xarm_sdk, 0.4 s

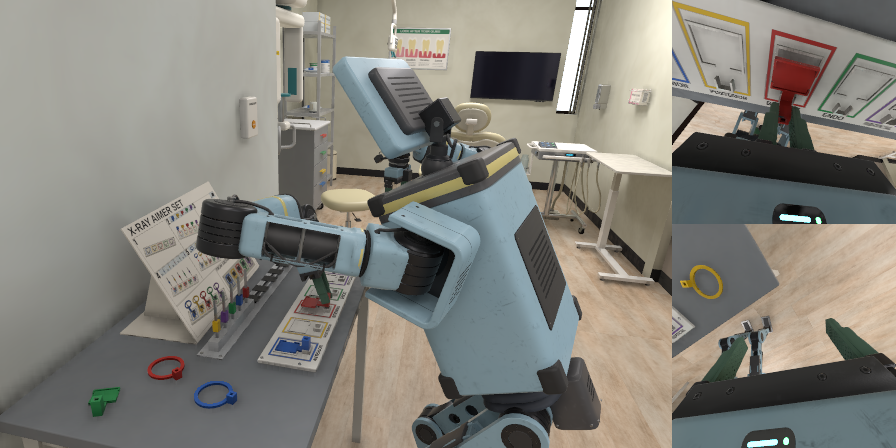R 384 -388 172, 0 0 -100, 1 -100 0, 110. L 337 111 51, -33 -11 -94, 32 -95 0, 15. Base. Camera -206 967 605, 49 -81 -33, -85 -53 3
right.set_servo_cartesian([383.8, -388.4, 172.1, -179.7, 0.0, 0.5])
right.set_gripper_position(850)
left.set_servo_cartesian([336.6, 110.9, 50.9, -179.8, 20.1, 18.9])
left.set_gripper_position(117)
base.move(0.0, 0.0, 0.0)

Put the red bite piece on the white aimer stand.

right.set_servo_cartesian([384.0, -388.6, 171.9, -179.7, 0.0, 0.5])
left.set_servo_cartesian([337.7, 109.9, 48.1, -179.7, 20.1, 19.0])
left.set_gripper_position(0)
base.move(0.1, -0.2, 0.0)
